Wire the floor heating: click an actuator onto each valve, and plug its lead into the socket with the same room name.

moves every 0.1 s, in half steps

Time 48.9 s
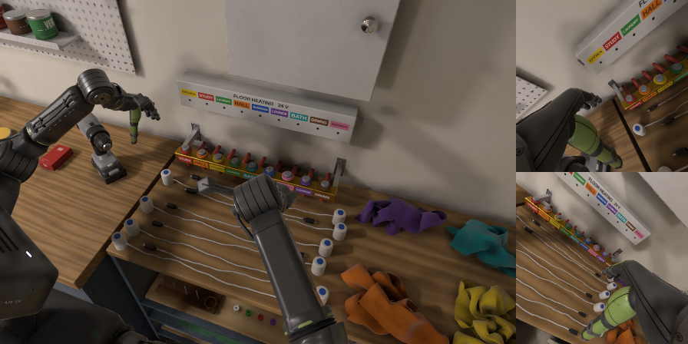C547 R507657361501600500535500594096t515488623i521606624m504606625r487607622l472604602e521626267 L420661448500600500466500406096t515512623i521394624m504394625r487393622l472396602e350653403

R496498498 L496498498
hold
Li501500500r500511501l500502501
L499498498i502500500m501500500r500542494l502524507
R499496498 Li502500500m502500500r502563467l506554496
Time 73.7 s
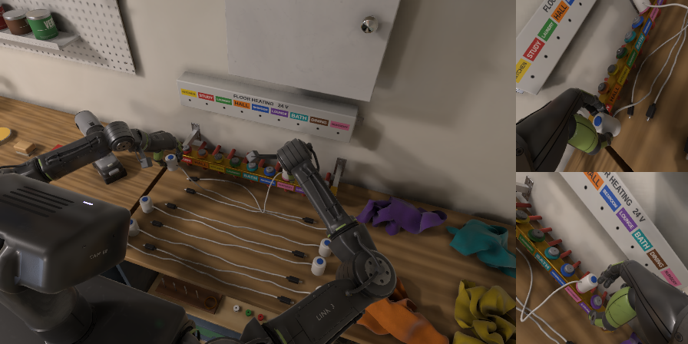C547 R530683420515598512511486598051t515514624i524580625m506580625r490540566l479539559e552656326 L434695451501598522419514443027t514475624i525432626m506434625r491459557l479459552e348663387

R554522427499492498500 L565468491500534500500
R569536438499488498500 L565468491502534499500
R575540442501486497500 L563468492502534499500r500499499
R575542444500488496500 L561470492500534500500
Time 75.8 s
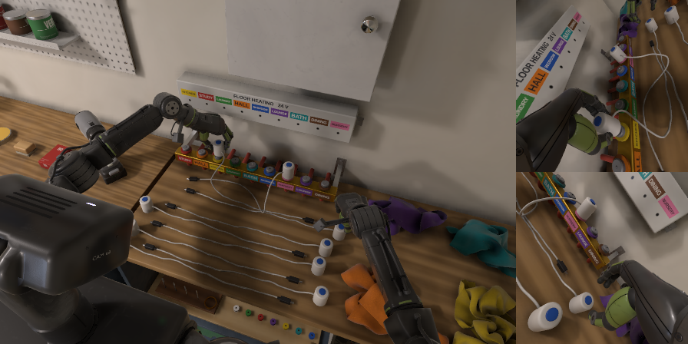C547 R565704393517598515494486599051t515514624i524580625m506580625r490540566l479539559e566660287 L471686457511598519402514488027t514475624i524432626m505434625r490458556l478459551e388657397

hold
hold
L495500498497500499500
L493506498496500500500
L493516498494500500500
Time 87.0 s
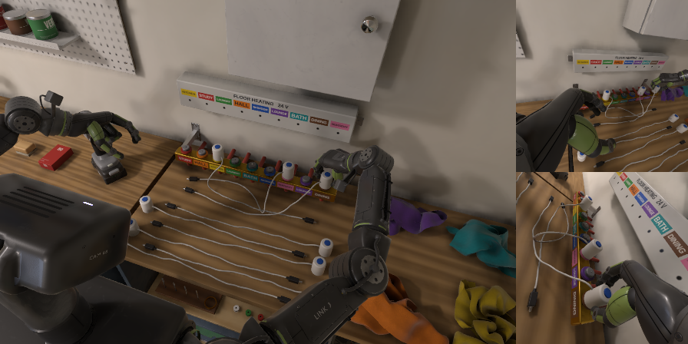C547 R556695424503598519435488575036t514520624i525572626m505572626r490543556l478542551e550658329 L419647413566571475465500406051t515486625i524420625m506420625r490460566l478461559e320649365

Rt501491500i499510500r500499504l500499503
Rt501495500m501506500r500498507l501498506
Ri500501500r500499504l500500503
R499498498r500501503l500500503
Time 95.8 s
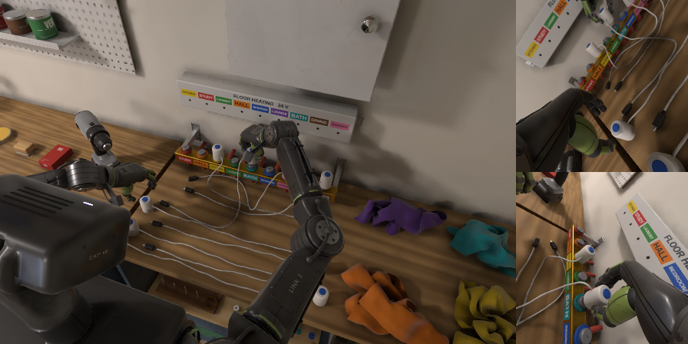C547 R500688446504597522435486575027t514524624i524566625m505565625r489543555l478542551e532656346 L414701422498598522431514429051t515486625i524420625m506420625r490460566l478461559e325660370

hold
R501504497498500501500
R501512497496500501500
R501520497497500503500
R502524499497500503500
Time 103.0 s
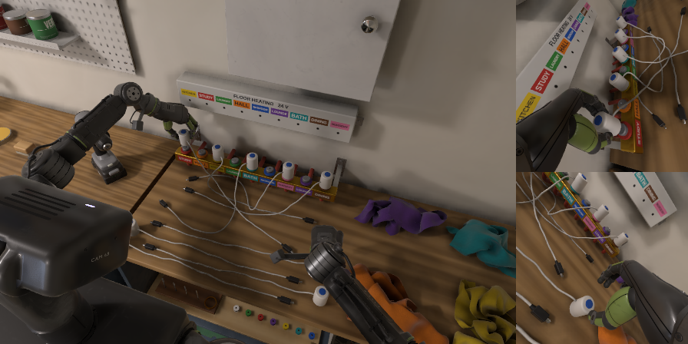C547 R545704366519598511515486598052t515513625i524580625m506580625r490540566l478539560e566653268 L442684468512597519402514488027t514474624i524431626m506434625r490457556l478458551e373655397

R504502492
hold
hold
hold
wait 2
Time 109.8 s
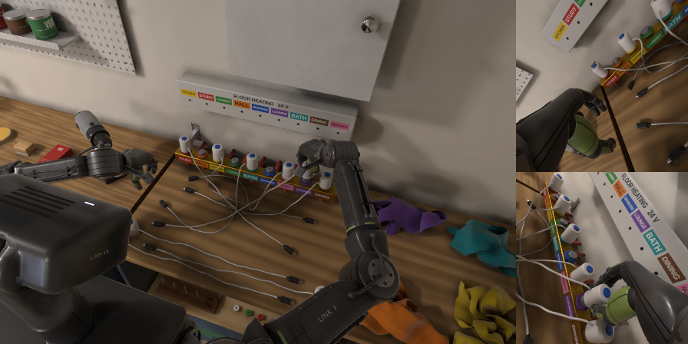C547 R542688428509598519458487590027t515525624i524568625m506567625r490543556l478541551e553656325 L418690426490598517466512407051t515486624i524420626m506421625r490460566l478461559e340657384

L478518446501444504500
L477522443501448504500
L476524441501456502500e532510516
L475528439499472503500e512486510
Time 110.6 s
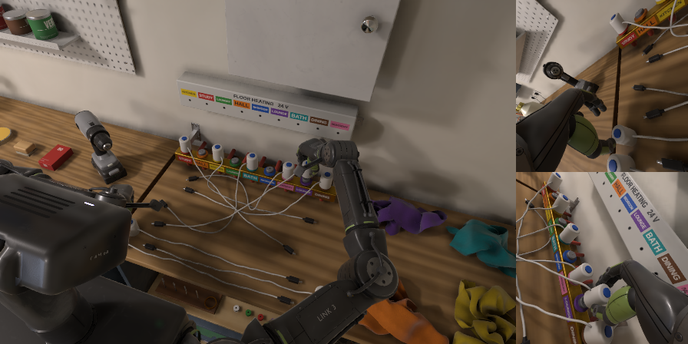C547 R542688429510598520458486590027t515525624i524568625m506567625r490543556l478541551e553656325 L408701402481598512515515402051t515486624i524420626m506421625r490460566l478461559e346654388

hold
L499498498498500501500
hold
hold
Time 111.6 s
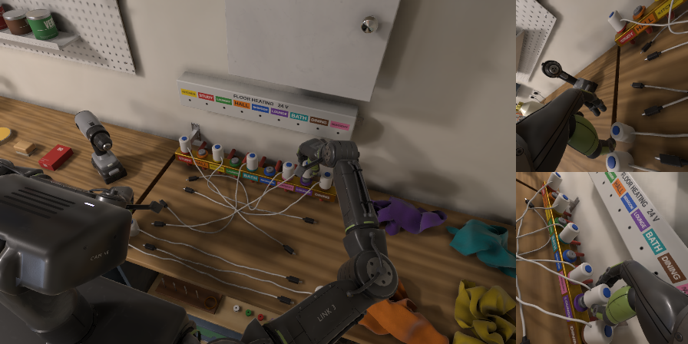C547 R542688430510598519458486590027t515525624i524568625m506567625r490543556l478541551e553656325 L408702402481598511515514402051t515486624i524420626m506421625r490460566l478461559e346655388

hold
R501502497
R501510497501500502500
R501520497500500504500
R501526497
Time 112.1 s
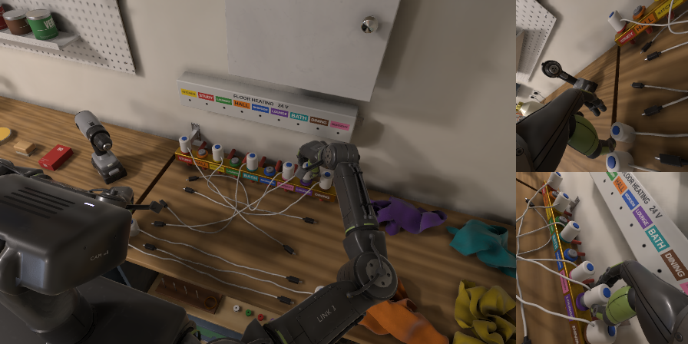C547 R542691429508598519459486590027t515525624i524568625m506567625r490543556l478541551e552657325 L408702401481598511515514402051t515486624i524420626m506421625r490460566l478461559e346655388

R499528498
R499526498
R499528496
R500536496
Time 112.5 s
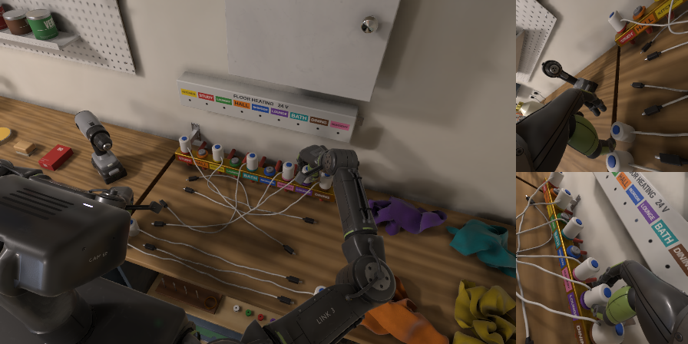C547 R542694430508598521459484590027t514526624i524568625m506567625r490543556l478541551e552659325 L408701401481598511515514402051t515486624i524420626m506421625r490460566l478461559e346655388

R501540497e498508501
R502540499
R502540499
R501532497
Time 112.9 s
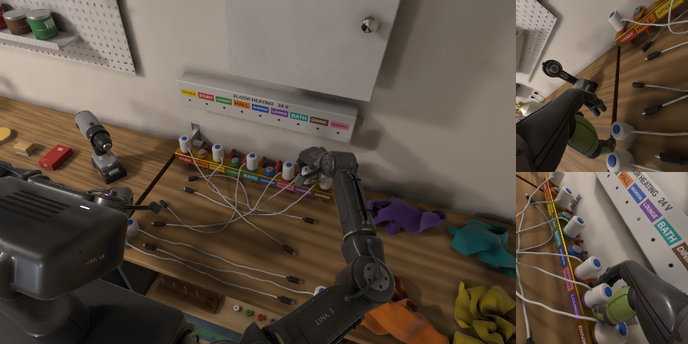C547 R542696430508597521459484590027t513526624i524569625m506568625r490543556l478541551e552659325 L408702401481598511515514402051t515486624i524420626m506421625r490460566l478461559e347655388

R503524497
R503514497
R501504497
R501496497
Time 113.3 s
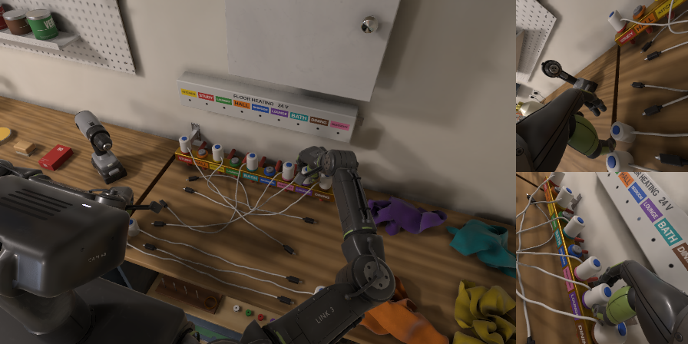C547 R542695430508598520459485590027t514526624i524569625m506568625r490543556l478541551e552659325 L408702402481598510515514402051t515486624i524420626m506421625r490460566l478461559e346655388

R501494497
hold
hold
Rt502516496i499492498m500492497 L499506496
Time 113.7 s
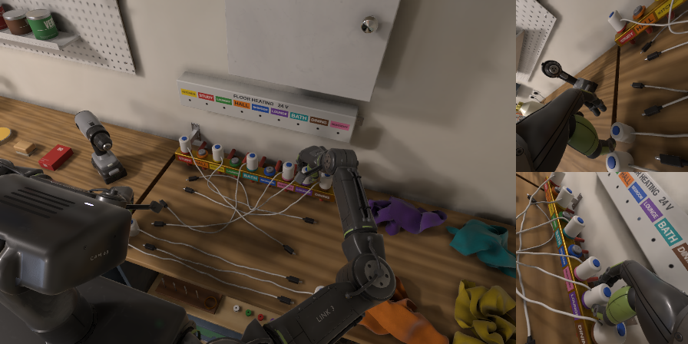C547 R542695430508598519458486590027t514526624i524569625m506568626r490543556l478541551e552659325 L408702402481598511515514402051t515486624i524420626m506421625r490460566l478461559e346655388

Rt500499500i500499500m500499500 L498516494e504498500
Rt500498500i500502500m500502500 L499530492500498500500e506498504
Rt500496500i500504500m500504500 L501538491e506508504
Rt500490500i499510500m500510500r500499502l500499501 L502540493e507516502
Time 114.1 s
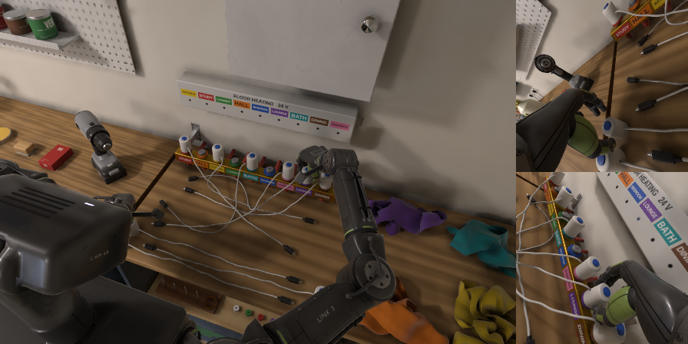C547 R543695430508598519459486590035t514522624i524573626m506572626r490543556l478541551e552659325 L408709400481598510516514402051t515486624i524420626m506421625r490460566l478461559e347655388

Rt500489500i499512499m500511499r500497503l501497503 L500536494t500495500i500505499m500504500e504516500
Rt501493500i499506500m500507500r500498506l501498505 L499526496
Ri500501500r500499504 L499516498t500495500i500505500m500504500
Rl500500502 L499506498t500496500i500504500m501504500
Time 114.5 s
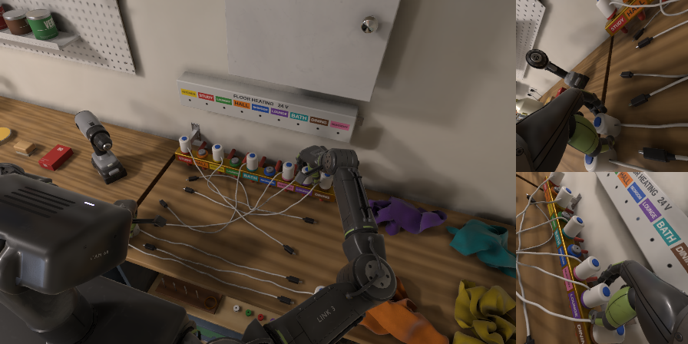C547 R543695430508598519459486590051t514515624i524581625m506581626r490541561l479539556e552658325 L408715400481598510516514402041t515481624i524425625m506425625r490460566l478461559e348658388

R499498496t501498500m500499500r500500502l500501503 Lt500496500i500504500m501504500
Rl500500504 Li500505500m500504500
Rr500500502l500500503 Lt500496500m500504500
Rr500500502 Lt500496500i500504500m500504500
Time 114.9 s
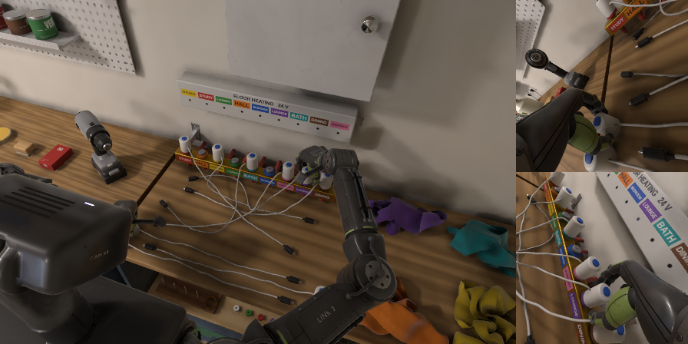C547 R542695429508598519459486590051t515514624i524580625m506580626r490540563l478539559e552658325 L408715400481598510516514402033t515478624i524430625m506429625r490460566l478461559e348658388

Rr500500502 Lt500499500i500505500m500504500
Rr500500502 Lt500501500i500499500m500504500
Lt500493498i499502499m500502499
Lt501480495i499507498m500506498r500499498l501500498
Lt502471492i498513497m499510496r500500497
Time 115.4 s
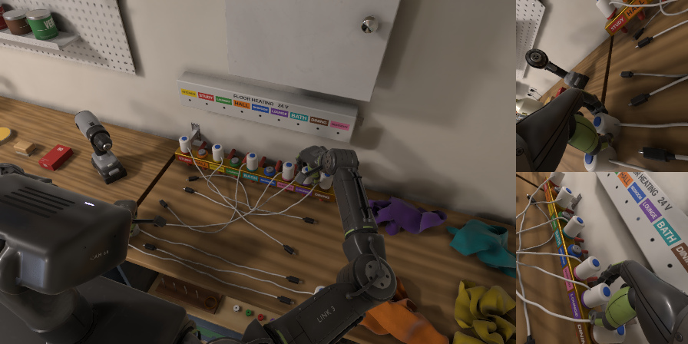C547 R543695429508598519459486590051t515514624i524580625m506580626r490540566l478539559e552658325 L408715400481598510516514402030t515476624i524431625m507432625r490460565l479461559e348658388

Rt501498501 L499496498t502479494i499511497m499509496r500500497l501500497
R499488496 L499484498t502480494i498512497m499510496r500500497
R499476496 L499468498t502480494r500500497l500500498
R498460490 L504448500502502499500t502478494m500510497r500500497l500500498e502466506
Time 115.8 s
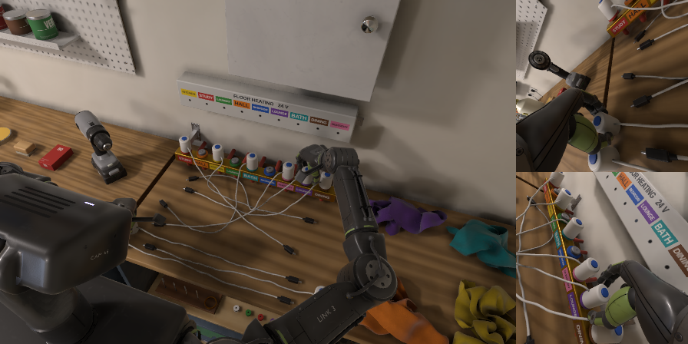C547 R542693429508598519459486590052t515513625i524580625m506580626r490540566l478539559e553658325 L408711400481598511516514402028t515475624i523431625m505433625r490460561l479460556e348657388

R499450479t500501500 L511434507500504500500t502476493i499513497r500500497l500499498e510442509
R499452458t500501499 L528436517500508500500t503473491i499515496m500512496l500499498e520434514
R498462437499500503500 L549446529500514500500t503471489i498516495m500514494r500499498l500499498e533432515
R498480415499506503500 L567460541500520500500r500499498l500499498e544440516
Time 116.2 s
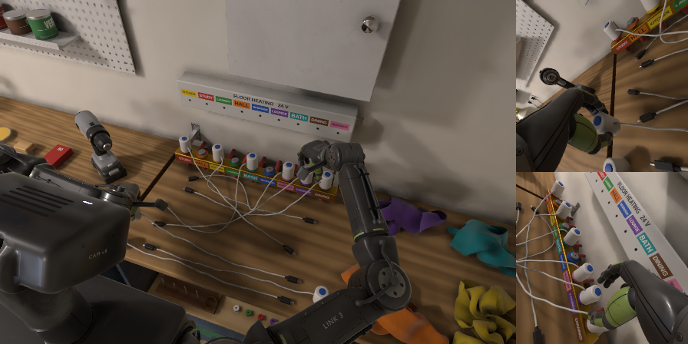C547 R542683421508598519459485590051t516513624i524580625m506580626r490540566l478539559e557654318 L414699404482598512510514401027t515474624i524431625m506433625r490460558l479459553e352644391

R500498402499512503500 L578470550500522500500t503471490e549460516
R500512397498518505500 L583474552502524499500m500513495r499499499l500499499
R500522397496524508500 L584474554502526499500
R501528399497528510500 L582476555501526497500
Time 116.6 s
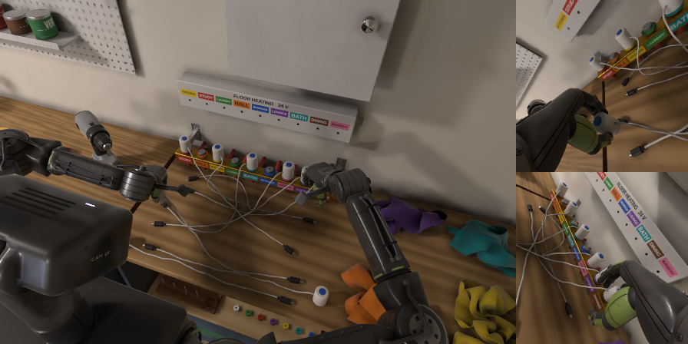C547 R543685400507598517472485595052t516513624i524580625m506580626r490540566l478539559e565654297 L432693416483597515492514401027t515475624i524432625m506433625r490459557l478458551e362637394

R501528399499528509500 L580476555501526497500r500498499
R499530400499528509500 L580476554502526499500
R499530400496528508500 L582476553502524499500
R501528399496528508500 L582476555501524497500
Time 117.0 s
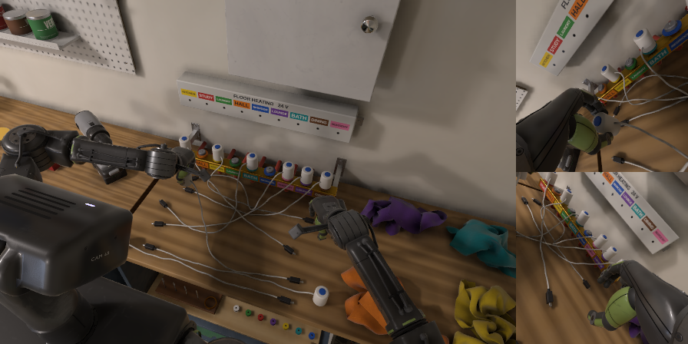C547 R543692378505599516494484599052t516513624i524580625m506580626r490540566l478539559e566653274 L450688428486597518474514405027t515475624i524432625m506433625r490457556l478458551e373636397

R502530401496528508500 L580478555499526498500
R501530404496524508500 L578478554502524499500
R498530409498518505500 L577480552502522499500
R500530419499510503500 L570490551501516497500
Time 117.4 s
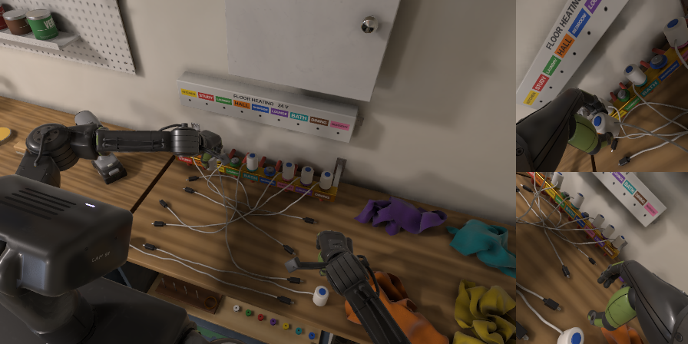C547 R544699357503599514513486598052t516513624i524580625m506580626r490540566l478539559e562645253 L469683440490598519457513411027t515475624i524432625m506433625r490457556l478458551e386636397

R499528430e469470435 L564496547501510497500e565506497
R499522447 L554504542502506499500e564504493
R498514467 L546508536
R498506484 L531508527
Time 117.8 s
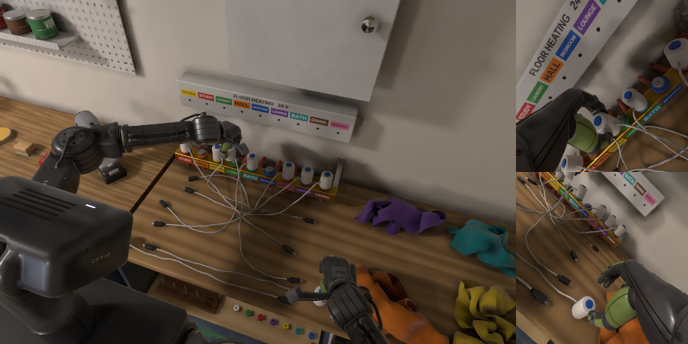C547 R544704345503599514514486598052t516513624i524580625m506580626r490540566l478539559e557640242 L482683449491598520452513413027t515475624i524432625m506433625r490457556l478458551e400638396

L519506516
L507502508
hold
hold
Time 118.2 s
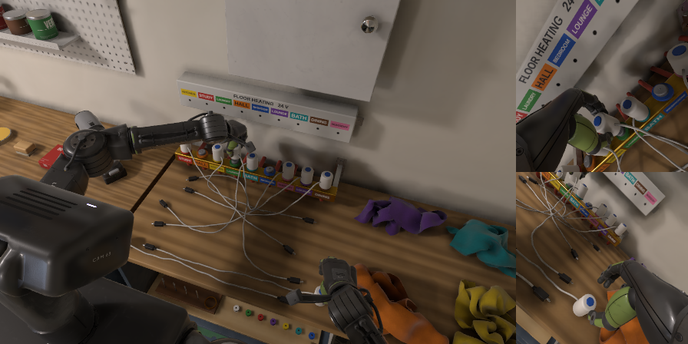C547 R544704344503599514514486598052t516513624i524580625m506580626r490540566l478539559e556640242 L485684452491598520452514413027t515475624i524432625m506433625r490457556l478458551e404639395

hold
hold
hold
R496498500 L496498500
hold
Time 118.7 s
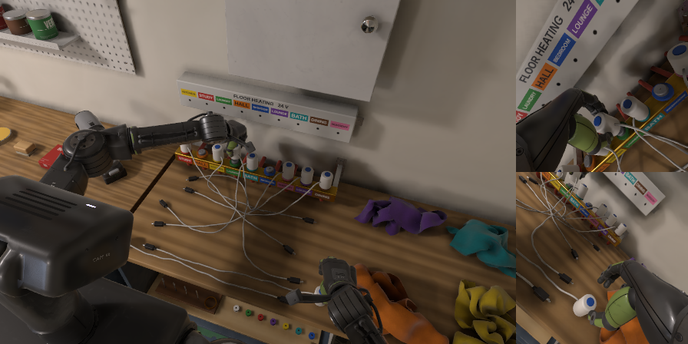C547 R544704344503599514514486598052t516513624i524580625m506580626r490540566l478539559e556640242 L484684452491597520453514413027t515475624i524432625m506433625r490457556l478458551e403639396

hold
R497498499
hold
L497498499499500498500
L496504500497500497500
L494510500495500498500
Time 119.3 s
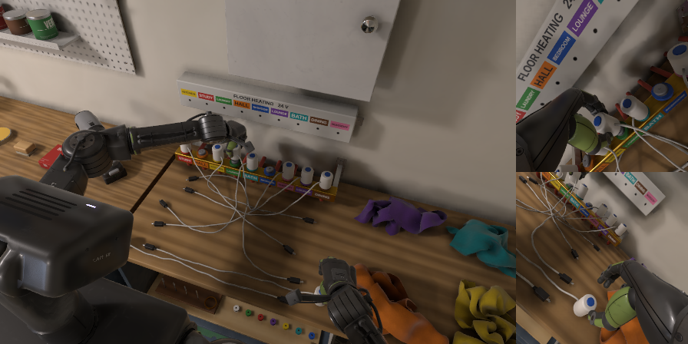C547 R544704344503599514514486598052t516513624i524580625m506580626r490540566l478539559e557640242 L484685452492598519453513413027t515475624i524432625m506433625r490457556l478458551e403639396

L494518502494500496500
L494526502494500496500
L496528500495500498500
L497528497
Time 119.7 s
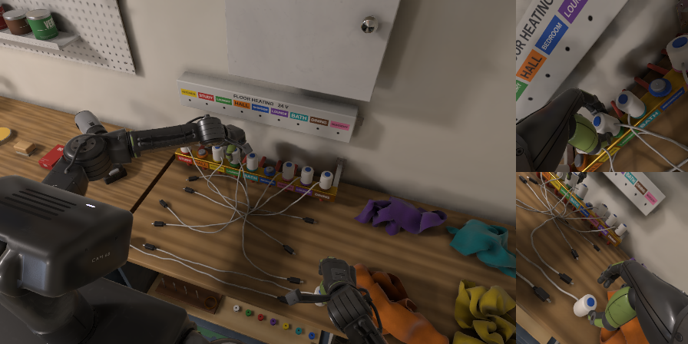C547 R544704344503599514514486598052t516513624i524580625m506580626r490540566l478539559e557640242 L484690452495599515453511412027t514475624i524432625m506433624r490457556l478458551e402643396

L497530497t504470489
L497536499
L497540499
L496536500
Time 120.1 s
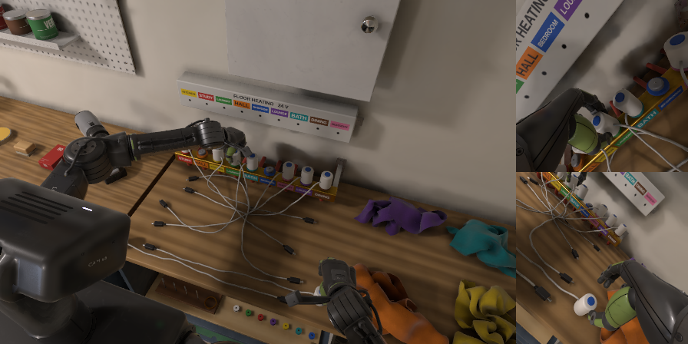C547 R543704344503599514514486598052t516513624i524580625m506580626r490540566l478539559e557640242 L484692452495599516453512413027t514474624i524432625m506433624r490457556l478458551e403644396

L496538500
L496536501
L496526501
L496516501
L496506501
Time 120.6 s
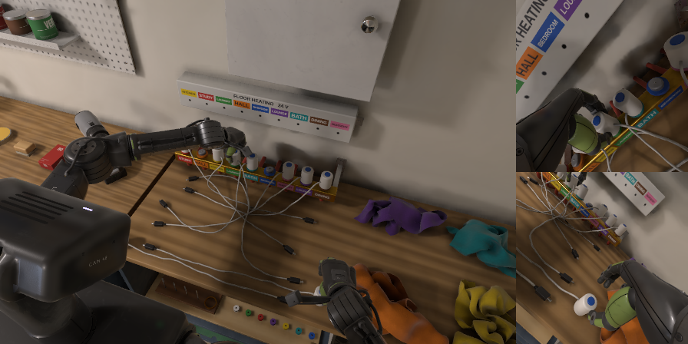C547 R544704344503599514514486598052t516513624i524580625m506580626r490540566l478539559e557640242 L484692452495599516453512413027t514474624i524432625m506433624r490457556l478458551e403644396

L496498500
L496498500
L496498500
hold
hold
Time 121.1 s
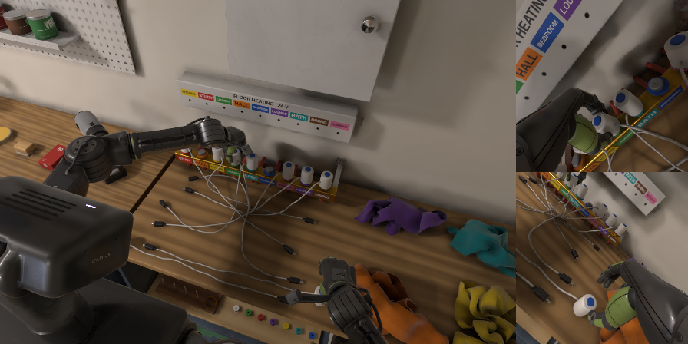C547 R544704344503599514514486598052t516513624i524580625m506580626r490540566l478539559e557640242 L484691452494599515453511413027t514474624i524432625m506433624r490457556l478458551e402644396

R497506499500502500500 Lt502477493i499511497m499510496
R497516497 Lt501492498i500504499m500503499
R497530497501500502500 Lt500501500i500499500m500499500
R497538497 Lt500503500i499497500m500497500
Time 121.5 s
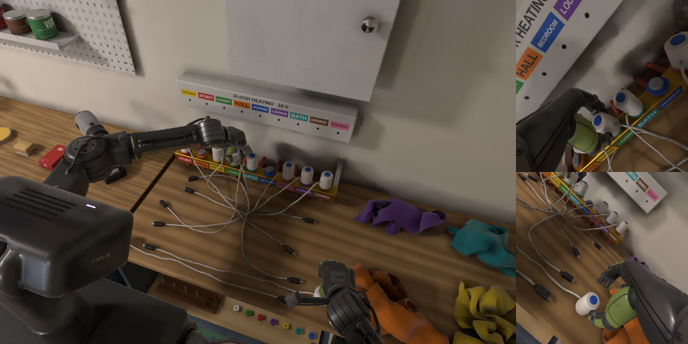C547 R544708344502599514515486598052t516513624i524580625m506580626r490540566l478539559e557640243 L484691452494599515453511412030t515476624i524430625m506432625r490457556l478458551e402644396

R497540497 Lt500505500i499495500m500495500
R497536497500502500500t499505500i500495500m500494499 Lt500512500i499488500m500489500r500502503l501502502
R497524499 Lt500510500i500491500r500503504l500501503
R497514499t500505500i500495500m500495500 Lt500505500i500496500r500501505l500502505
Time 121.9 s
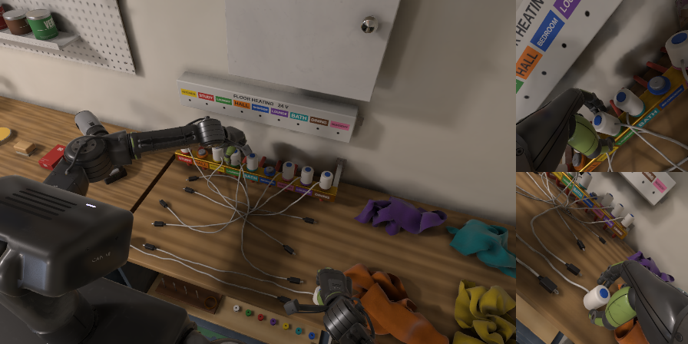C547 R544716344502599514516486598044t515517624i524577626m506575625r490540566l478539559e558642245 L484692452494599515453511412050t514486624i523420625m506422625r490459558l478459553e402644396

Rt500504500i500495500m500496500 Lr500501503
R497500499t500504500i500495500m500496500 Lm500500501r500500502
Ri500495500m500495500 Lr500500502l501500502
Rt500504500i500494500m500495500 Lr500500502
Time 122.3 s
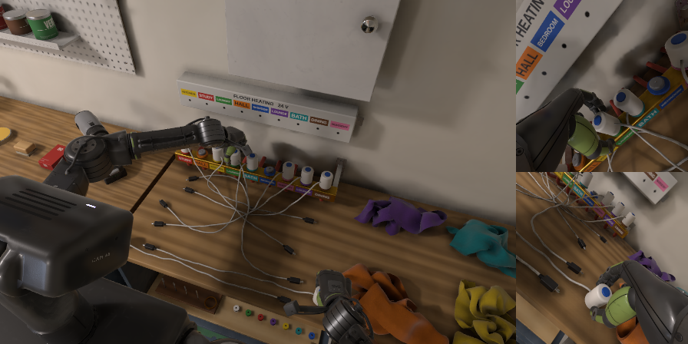C547 R543717344502599514516486598034t515521624i524571626m506570625r490540566l478539559e559642246 L484691452494599515453511412051t514486624i523420625m506420625r490459562l478461557e402644396

Rt500504500i500494500m500495500 Lr500500502
Rt500499500i500497500m500498500 Lr500500502l500500502
Rt501511498i499495498m500496498r500500499l501500499 Lr500500502
Rt502523494i498490497m500491496r500500497l501500497 Lr500500502
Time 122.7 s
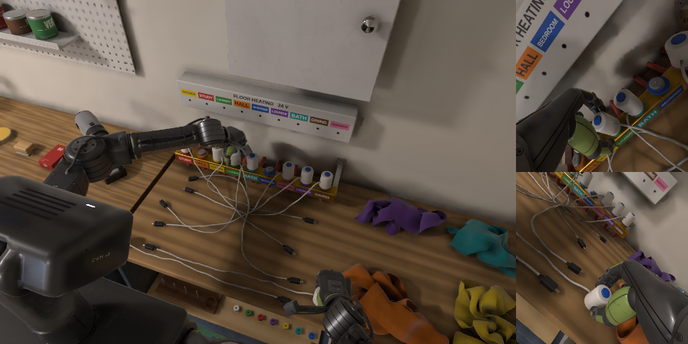C547 R543717344502599514516486598031t515521624i524567626m506567625r490540566l479539559e559642246 L484691452494599515453511412051t514486624i523420625m506420626r490459565l478461559e402644396

Rt503532489i498486495m500487494
Rt503530490r500500497l501500497
R497494499t503531490i498484495m499486495r500500497l501500498 L497496499
R497482499t503530490l500500498 L497488499e504490499
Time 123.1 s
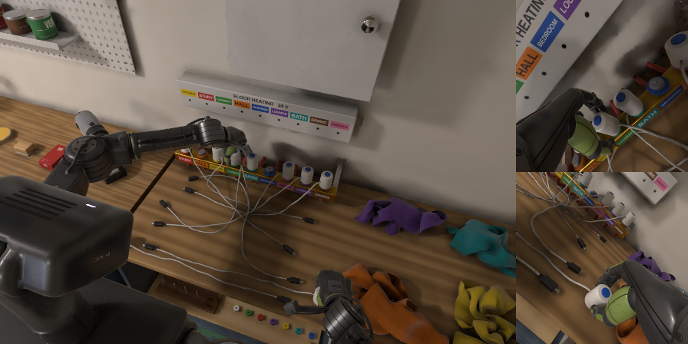C547 R544717344502599514516486598028t515524624i524567625m506567625r491540562l479539556e559642246 L484691452494599515453511412051t514486624i523420625m506420626r490459566l478461559e402644396

R497466499r499500497l500500498 L497476499e501482497
R496444506500498500500 L493460494
R491430516500496500500r500501497l500501498 L486452484
R482434539501490497500 L472452470
